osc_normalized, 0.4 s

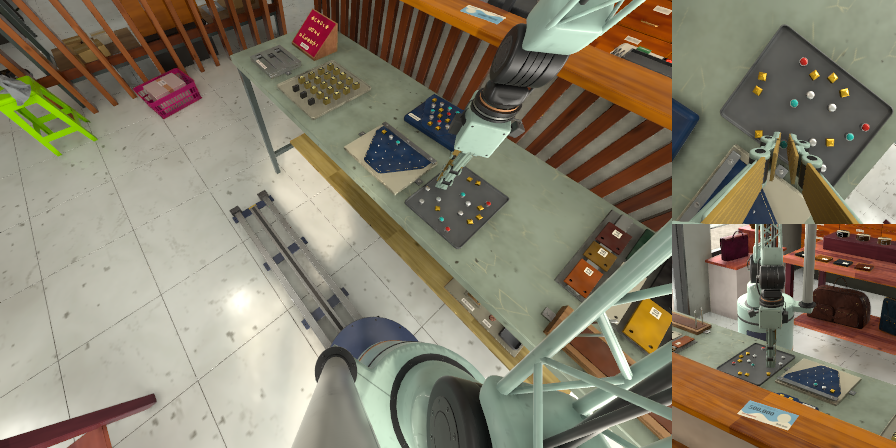R 579 185 901, 0 0 -100, -98 -18 0, 14. Camera 34 243 1457, 38 24 -89, 52 -85 0

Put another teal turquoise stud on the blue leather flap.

[0.088, 0.163, 0.199, 0.000, -0.004, 0.308, 1.00]
